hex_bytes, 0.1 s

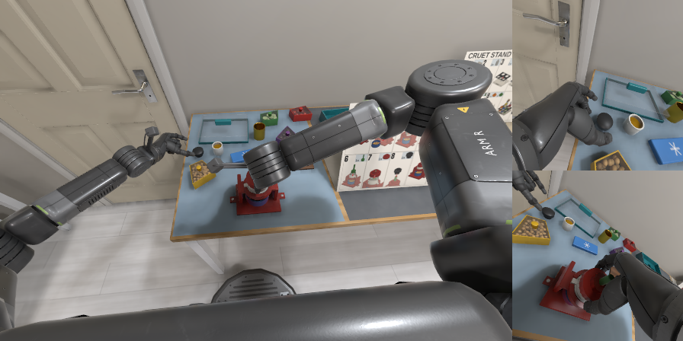R 5 467 317, 0 100 0, 0 0 100, 68, tips 15 5 125, 24 88 125, 6 89 126, -10 42 57, -22 41 53. L -261 530 506, 67 64 37, 49 0 -87, 52, tips 15 -1 124, 15 -92 126, 6 -44 74, -10 -40 66, -22 -39 60. Base. Head -5 53. Camera 599, 0 81 59, 100 0 0

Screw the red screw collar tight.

8047FF8078028006E72F97FF7D3800800845800800838800802800813800800800800800800800800800762800800800800800800800800800800800800800800800800800800800800
